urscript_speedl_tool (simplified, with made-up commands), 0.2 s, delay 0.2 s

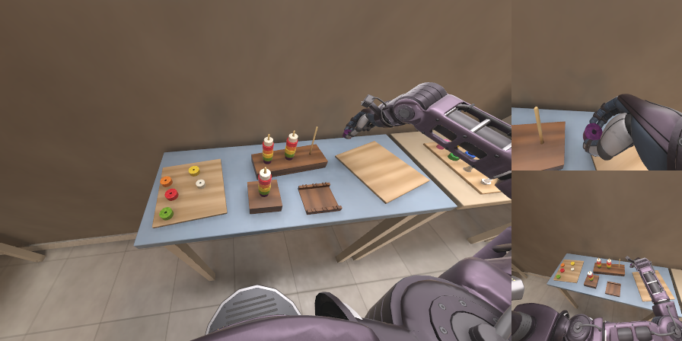R 299 337 450, -34 93 14, 38 0 92, 22, tips 13 21 104, 20 55 105, 5 57 105, -8 35 50, -18 34 45. Base. Camera 1353, 0 76 65, 100 0 0

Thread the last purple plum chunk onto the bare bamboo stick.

speedl(in_tool([0.171, -0.010, 0.028, 0.02, -0.01, -0.08]), a=5)
rq_move(230)
set_thumb([0.000, 0.000, 0.000])
set_index([0.000, 0.000, 0.000])
set_middle([0.000, 0.000, 0.000])
set_ring([0.000, 0.000, 0.000])
set_little([0.000, 0.000, 0.000])
set_base([0.000, 0.000, 0.00])
